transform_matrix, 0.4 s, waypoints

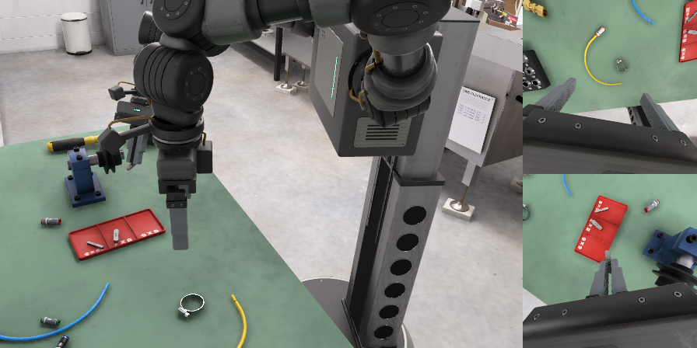R 577 96 127, 21 45 -87, 89 -45 -1, 7. L 449 476 247, 0 0 -100, 0 -100 0, 110. Camera 407 1024 653, -11 -84 -52, -99 10 4
right matrix: 0.397 0.893 0.212 0.577 0.774 -0.450 0.446 0.096 0.493 -0.013 -0.870 0.127; gripper: 0.007
left matrix: 1.000 0.000 0.001 0.449 0.000 -1.000 0.000 0.476 0.001 0.000 -1.000 0.247; gripper: 0.110

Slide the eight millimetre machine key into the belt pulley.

right matrix: 0.613 0.720 0.326 0.585 0.628 -0.694 0.351 0.052 0.479 -0.011 -0.878 0.155; gripper: 0.000
left matrix: 1.000 0.000 0.002 0.449 0.000 -1.000 0.001 0.476 0.002 -0.001 -1.000 0.247
